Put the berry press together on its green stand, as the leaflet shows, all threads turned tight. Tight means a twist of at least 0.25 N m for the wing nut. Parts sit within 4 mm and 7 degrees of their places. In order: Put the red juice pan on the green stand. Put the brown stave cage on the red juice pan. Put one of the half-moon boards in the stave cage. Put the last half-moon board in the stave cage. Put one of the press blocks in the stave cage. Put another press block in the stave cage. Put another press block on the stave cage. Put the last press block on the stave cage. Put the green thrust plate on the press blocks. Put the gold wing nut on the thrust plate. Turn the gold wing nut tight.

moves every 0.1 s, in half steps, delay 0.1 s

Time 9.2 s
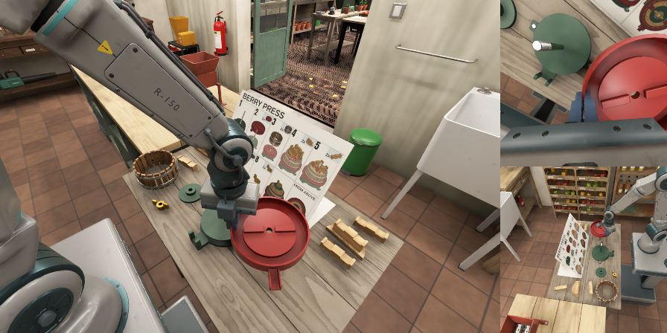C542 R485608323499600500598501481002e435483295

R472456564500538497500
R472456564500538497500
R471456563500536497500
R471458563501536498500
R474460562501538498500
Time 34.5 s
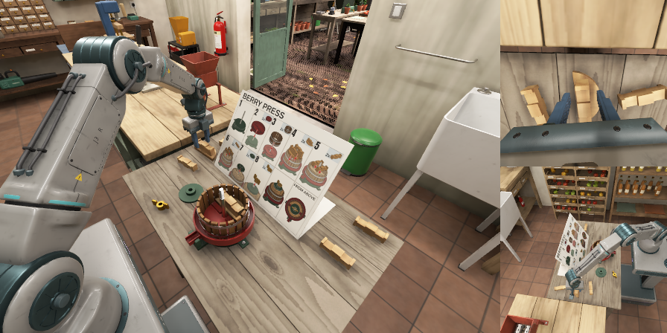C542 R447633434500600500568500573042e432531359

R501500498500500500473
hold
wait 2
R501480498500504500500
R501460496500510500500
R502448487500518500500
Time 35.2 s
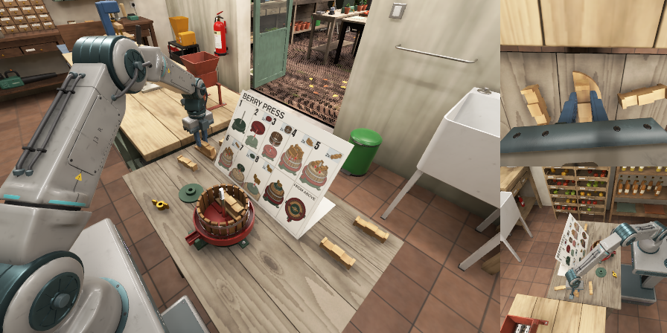C542 R448632434500600499569500572021e432530358

R506450477500528500500
R510454468500534500500
R512460462500538500500
R511466459500538500500
R513470460497538500500
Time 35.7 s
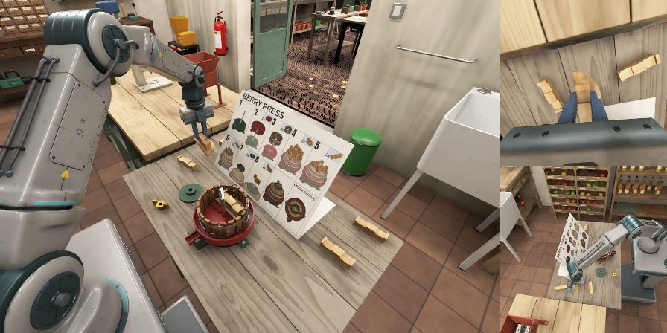C542 R449619427500600500585500552021e430519352

R511472459497538500500
R513474458500538500500
R513476458500538500500
R514476456500538500500e485468472
R513478458500536500500
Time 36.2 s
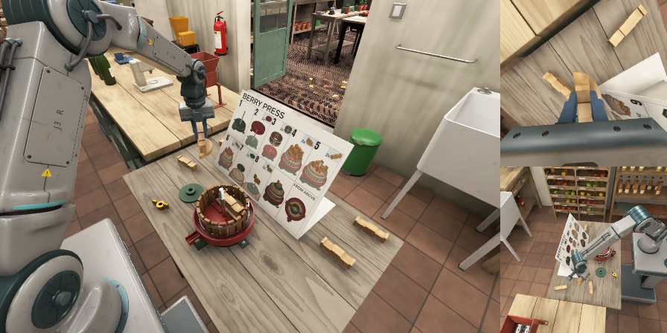C542 R453612416500600500598500519021e428510344

R511478456500536500500
R514480456498538499500
R514478459498538499500
R511478459499538502500
R514480456499538502500
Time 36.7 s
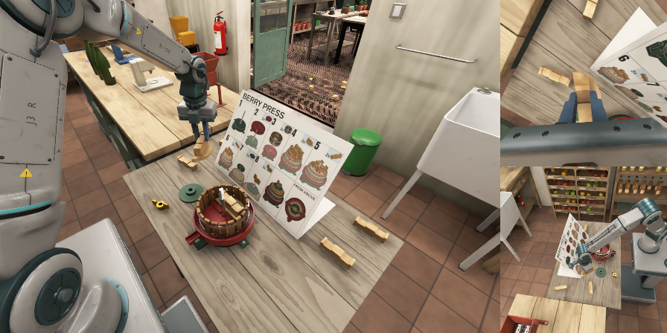C542 R456607406500600499599500488021e425502336

R514480456500538500500
R513480458500538500500
R513478458500538500500
R513478458500536500500
R513480458500536500500
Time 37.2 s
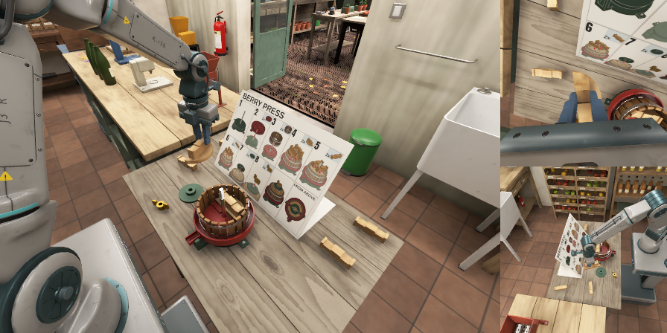C542 R459601394500600500587500451021e424496328

R514480456498538499500
R513480458497538500500
R513478458500538500500
R514480456500538500500
R513478458500538500500
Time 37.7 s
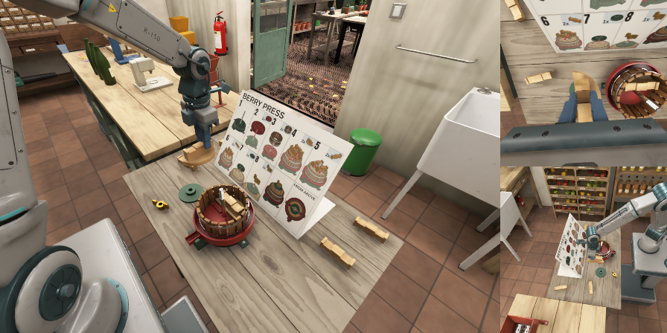C542 R462596384499600499568500427021e422491319

R513480458500538500500
R514480456500538500500
R514480456499536502500e493488468
R513478458499536502500e495488469
R511480459498538499500
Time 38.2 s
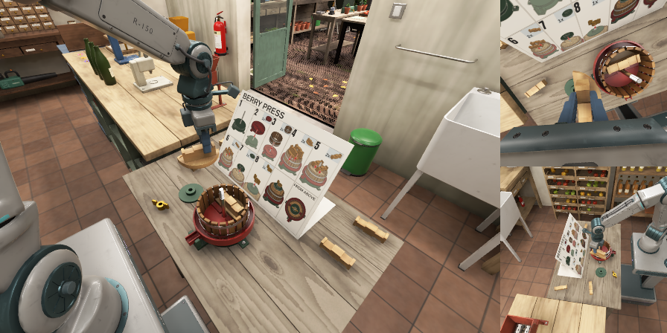C542 R466590371499600500536500407021e422487310

R513478458498538499500
R514480456500538500500
R513480458500538500500
R514482456500538500500
R514484456500538500500
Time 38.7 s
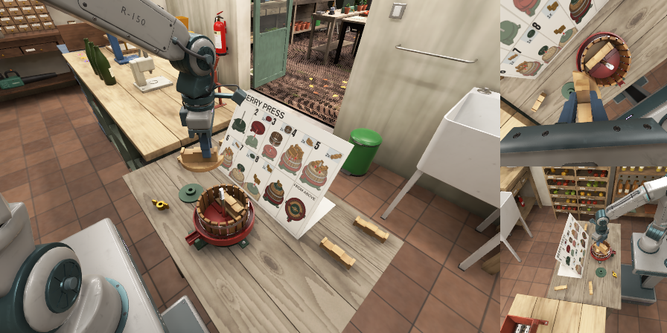C542 R469585360500600500501500400021e422483299

R514488456500536500500
R514490456499536502500
R514496456499538502500
R514504456500538500500
R513514458500538500500
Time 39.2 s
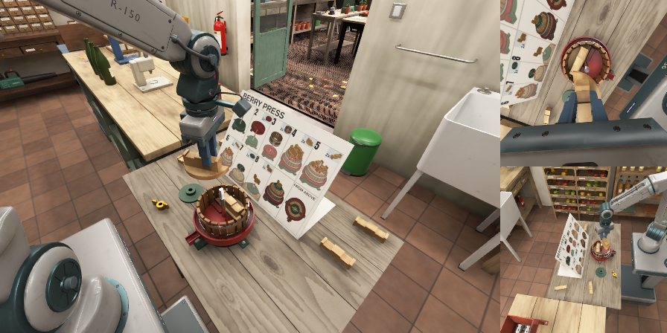C542 R473582348499600500467499406021e425481288

R511524459498538499500
R510540465498538499500
R508556471500536500500
R507566480500534500500
R505568489500530500500
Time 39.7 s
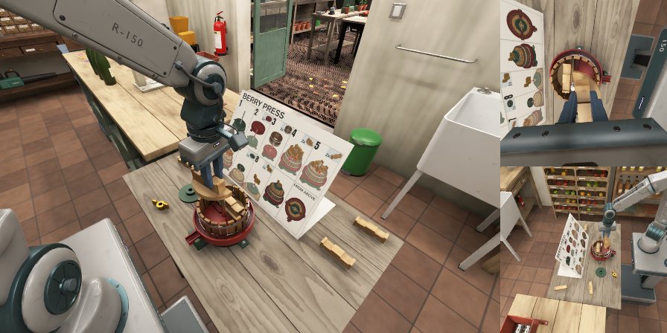C542 R475589339499600499439499421021e426481287

R502556497500520500500
R501542498
R501522498500502500500
hold
hold
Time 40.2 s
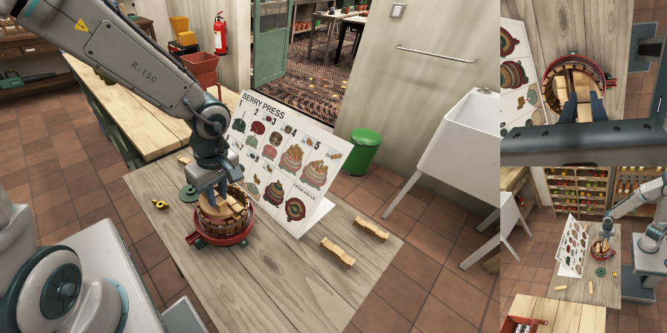C542 R476604336499600499425499433021e426484300

hold
hold
R499502502
R500508503
R502522501
R500536500e501512540
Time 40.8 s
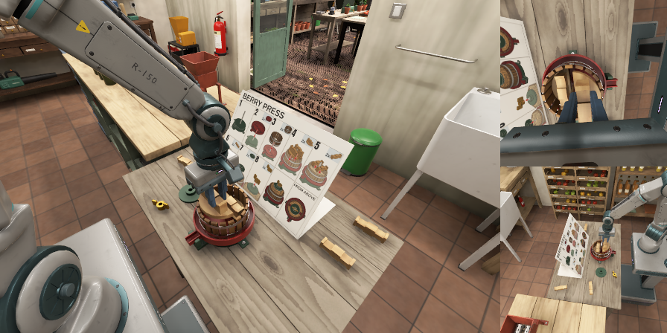C542 R476604337499600499426499433021e426484301

R500548500
R500556500
R501552498
R500542500
R500530500
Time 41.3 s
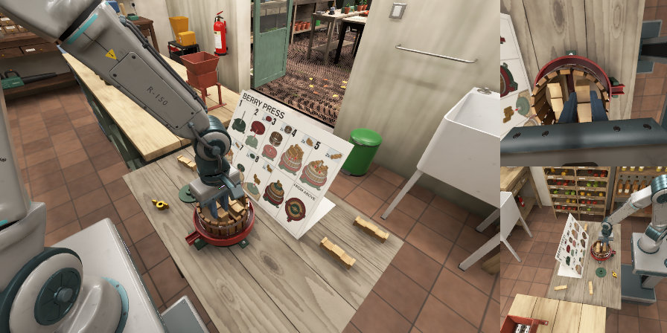C542 R476617337499600499425498433021e429489314

R500520500
R500510500
hold
hold
hold
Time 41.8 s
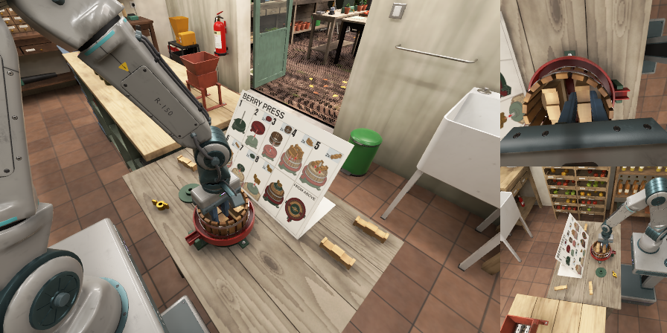C542 R476622337499600499425499433021e431491318

R500502500500500500510
R500502500500500500506
hold
hold
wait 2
R501480498
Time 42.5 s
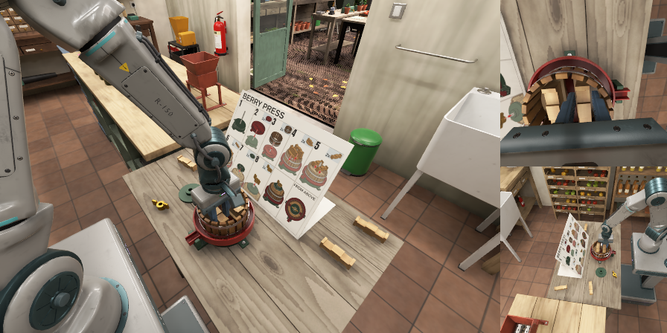C542 R476622337499600499426499433027e431491318

R506458499
R517448497
R535450492
R562456485500500500500
R585462479500498500500
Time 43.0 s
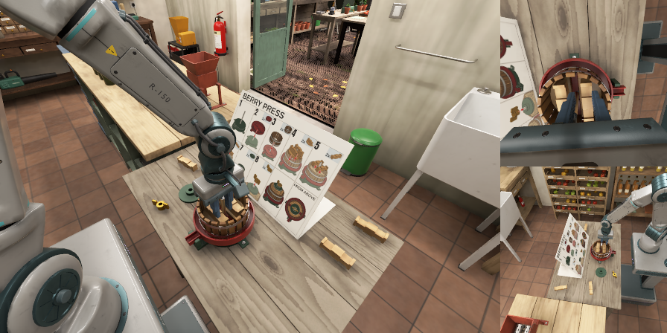C542 R480613336499600499426499433027e429487311

R601470478
R604478480500498500515
R605484483
R605486486501498498500
R606488491501498498500
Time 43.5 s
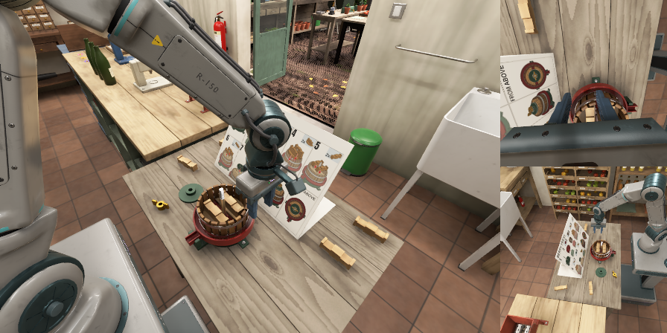C542 R503605331499600500426499432042e440491314

R606488496
R608488500500498500500
R607488504e568548528
R607490507501498498500
R606490509
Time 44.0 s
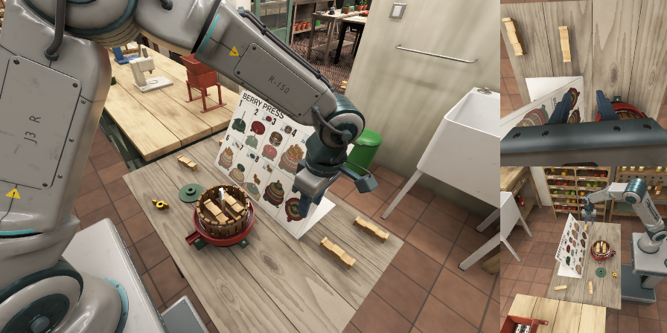C542 R531602330499600500428499431042e457501322

R605490510501498498500
R607492511
R608496513500498500500
R606502513500498500500
R602518511501498498500
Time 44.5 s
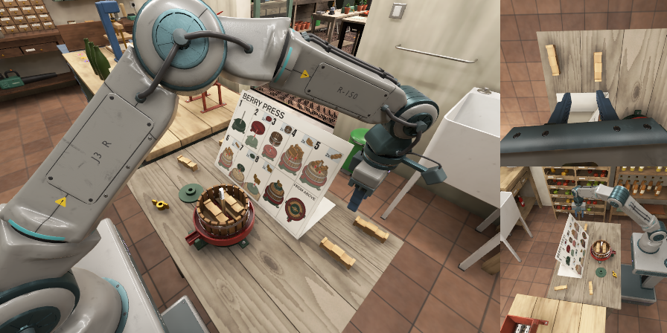C542 R562600332499600500429499430042e479517323

R597536512
R581562510501498498500
R560582508
R537588506
R520582502
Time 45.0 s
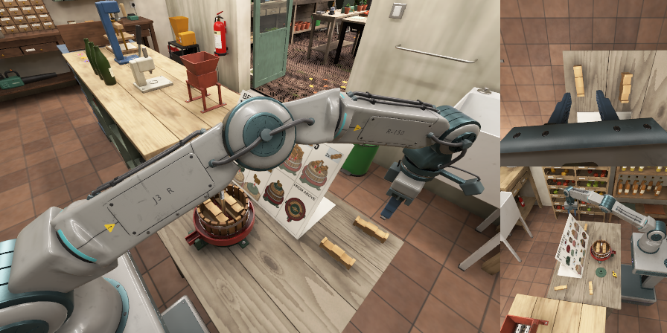C542 R585612335498600500430499429042e500544318

R509564501501498498500
R503544502
R499522502
hold
hold
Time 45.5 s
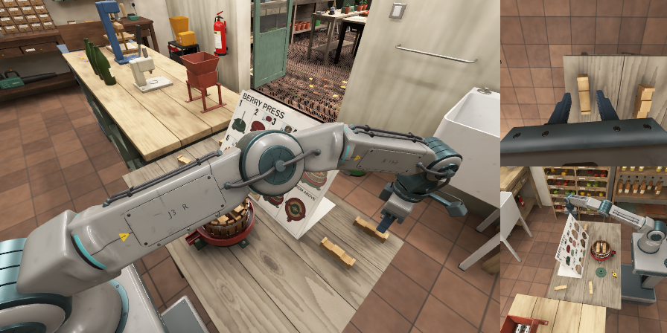C542 R587627335499600501431500428042e503554317

hold
hold
hold
R500518500498500499500
R502536501
R502546501
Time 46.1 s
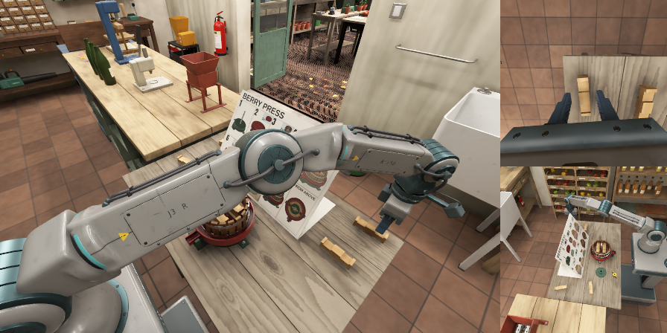C542 R587630335500600500431500428042e503554317

R501542498
R498532499
R500522500
R500512500
hold
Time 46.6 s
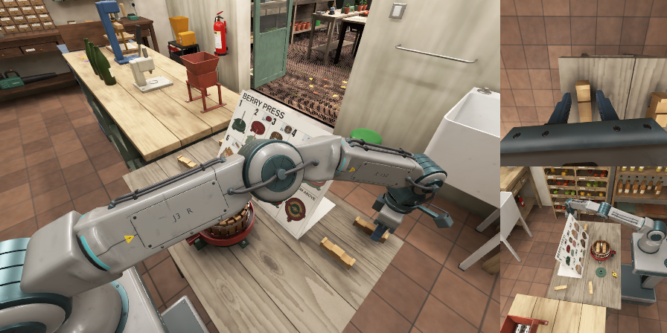C542 R588638335500600500431500428042e504559318

hold
R499498502500500500460
R500500500500500500460
R500500500500500500475
hold
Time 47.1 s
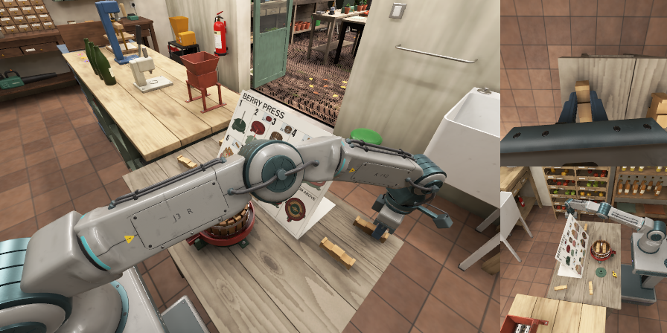C542 R588638335500600500431500428021e504559318

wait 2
R498480499
R495460497500496500500
R482444490500488500500e481446513
R468442480500482500500
R445444467500474500500
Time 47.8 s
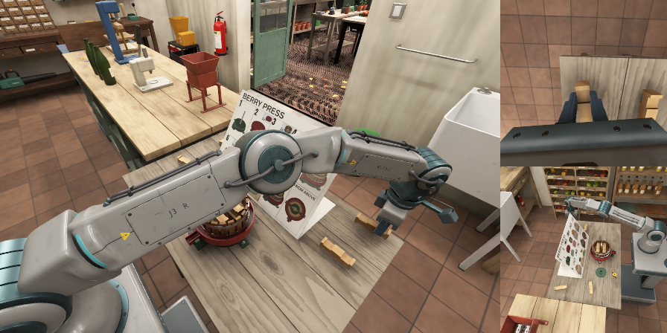C542 R586632334500600500433500425021e502553319

R427448454500468500500
R416456449499464502500
R414464449499462502500
R412468455499464502500
R407468462499464502500
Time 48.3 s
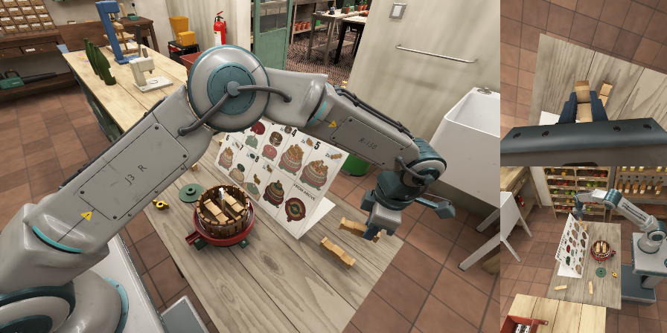C542 R567619323500600501458501409021e487524320

R402470476499462502500
R402472487500462500500
R401472502500464500500
R402472514499464502500e426444487
R404476526499464502500
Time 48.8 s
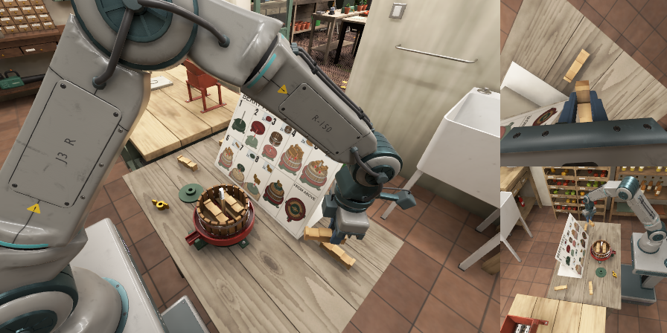C542 R544612318500600501487501401021e469503314

R407478535499464502500
R408478541499464502500
R410480545500464500500
R411482547500464500500
R412482546500464500500
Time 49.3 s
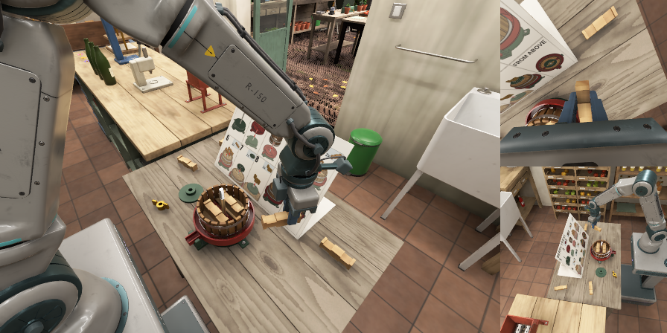C542 R519606326499600500521500402021e451492309

R411486547499462502500
R411494547499464502500
R417510545500466500500
R426528539500468500500
R448540525502476501500
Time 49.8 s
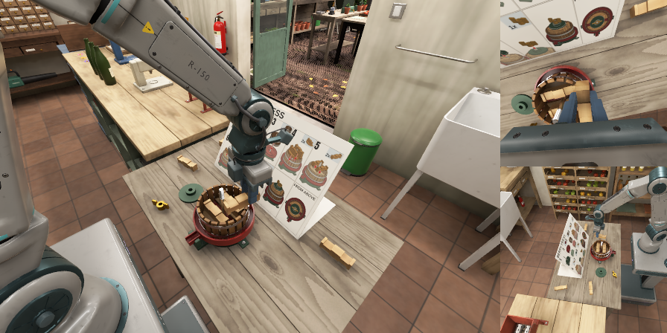C542 R494604339500600500554500416021e438486304

R471546514502484501500
R488542506500490500500
R496532502
R500516500
R501506498
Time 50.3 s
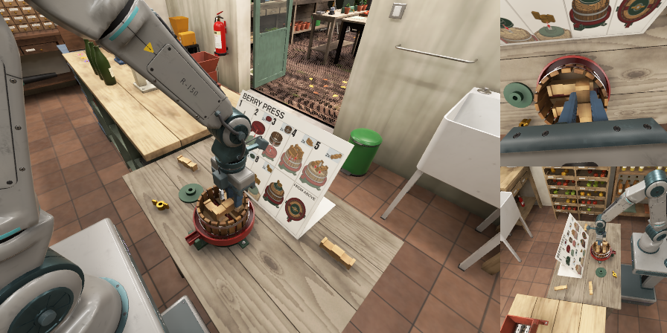C542 R486614343500600499566500425021e440488309

hold
hold
R500502500
R500506500
R500510500
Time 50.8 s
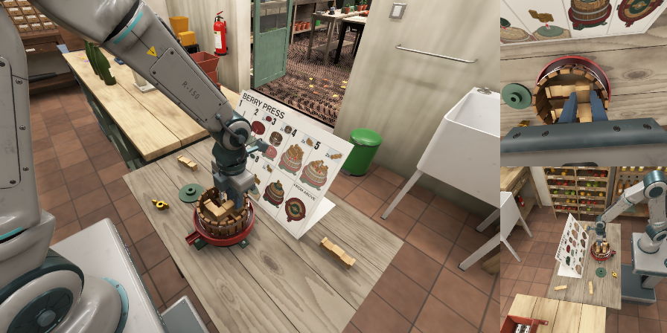C542 R486615343500600500566500425021e440489310

R500512500
R500512500
R500510500
R500506500
hold
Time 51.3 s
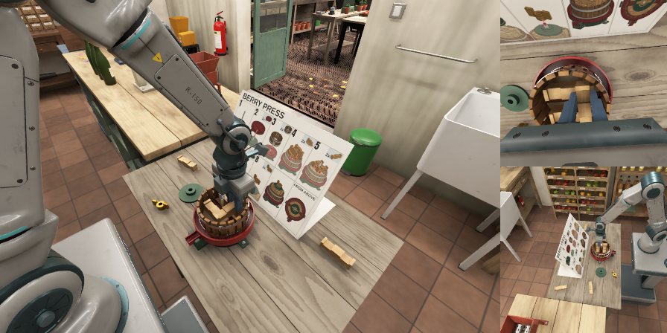C542 R486618343500600500566500425021e442490312

hold
R500500500499500502510
R500500500499500502506
hold
hold
hold
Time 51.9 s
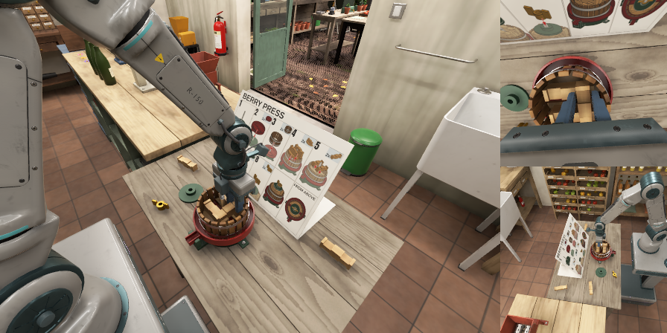C542 R486618343499600499566500425027e442490312

hold
R500478500
R499456502
R495444511503498500500
R490446528500496500500
R481454555500494500500
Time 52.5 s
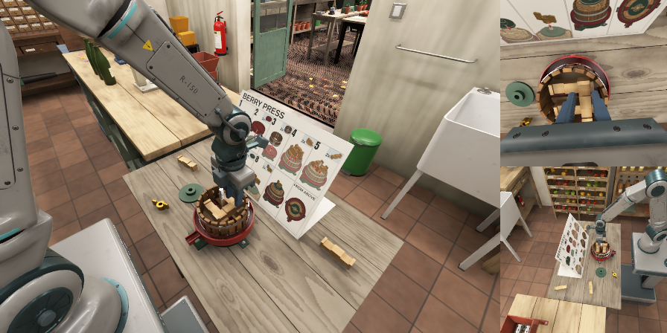C542 R485611344499600500566500425027e438487307

R471466580500494500500
R465480595500494500500e482512539
R463494601500492500515
R464504604500492500500
R462508603500492500500
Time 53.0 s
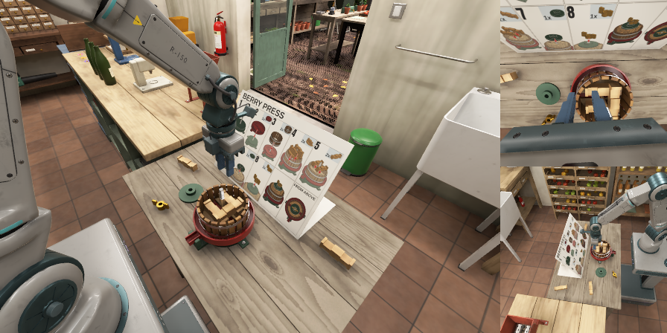C542 R478603365500600499570500429029e434489313

R463510601500492500500
R462510603502492501500
R465510602502492501500
R465510602502492501500
R467510604500492500500
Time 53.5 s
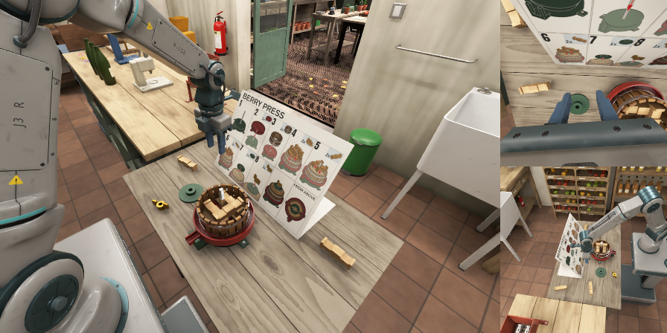C542 R469605392499600499575500434042e432498329

R467510604500492500500
R474514604501492498500
R483516605503492500500
R494520606502492501500
R510524605502494501500
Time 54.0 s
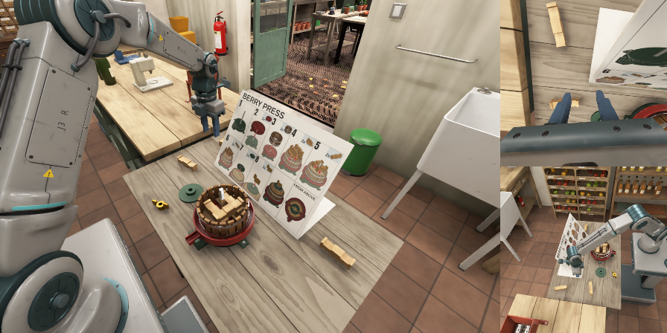C542 R461609420500600499580500440042e432513346

R525532600500494500500
R535542590501492498500
R532554566503494500500
R523560543502496501500
R514550522
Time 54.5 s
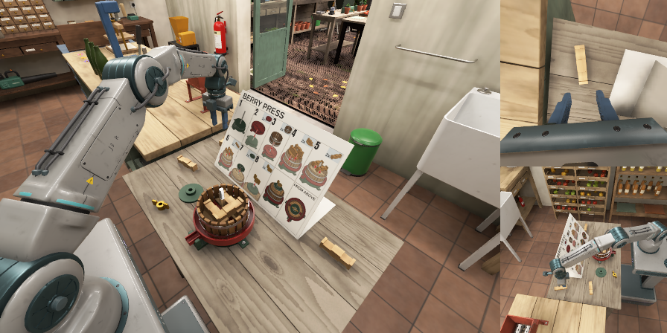C542 R467619444499600499584500445042e440543363

R506540509503498500500
R502518501
R500504500
R502500501500500500500
hold
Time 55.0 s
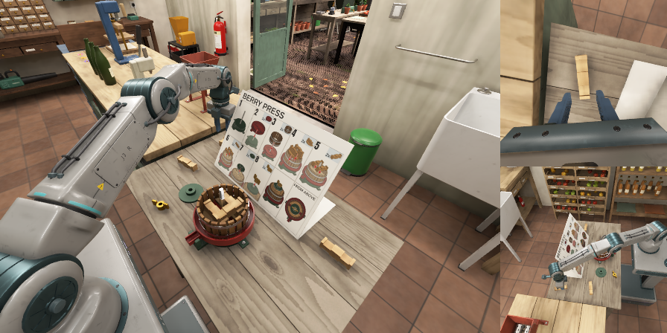C542 R468627447499600500584500446042e442552365

hold
hold
hold
R500516500
R500534497
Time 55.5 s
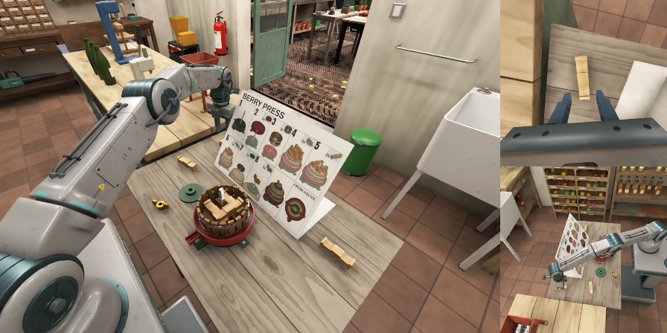C542 R469628447499600500584500446042e442552365

R500544497
R500542500
R500534500
R500522500
R500510500
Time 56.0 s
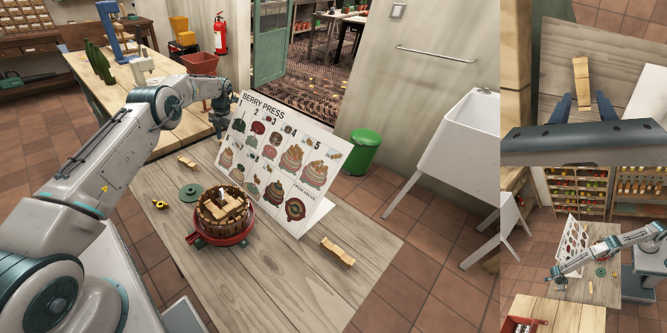C542 R469638447499600499584500446042e442557366

R500504500
hold
R500498500500500500460
R500498500500500500460
R500500500500500500460
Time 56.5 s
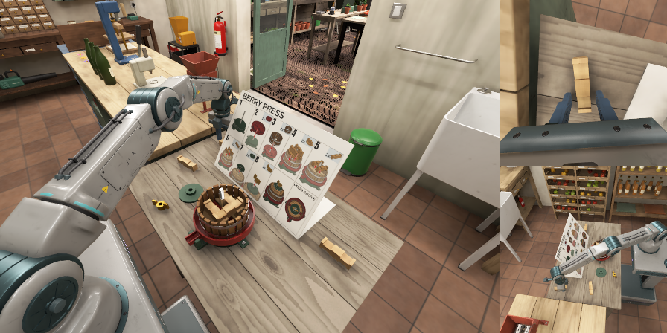C542 R469639447499600500584500446040e442557366

hold
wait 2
R500480497
R496458495
R485440482500502500500
R474438464500504500500e468406480
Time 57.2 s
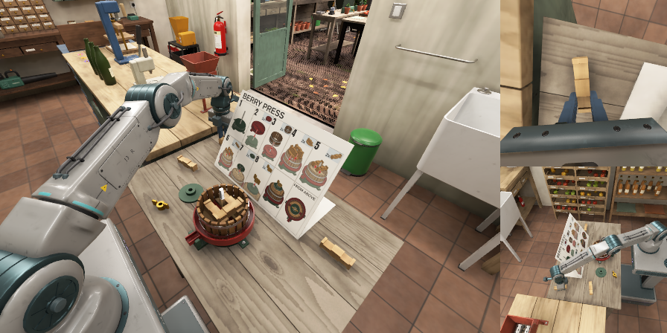C542 R468636447499600500584500446021e442554366

R459442444498506499500
R444448427498508499500
R439458416500508500500
R445464408500508500500
R458470400497508500500
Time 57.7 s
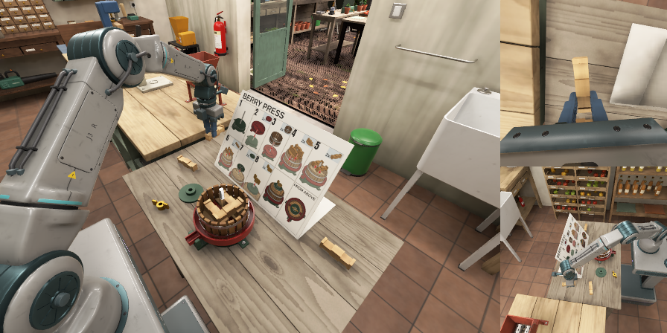C542 R457620432500600500581500442021e431525356

R473472396497508500500
R490474393499508502500
R504476390499508502500
R517480392497506500500
R527482395498506499500
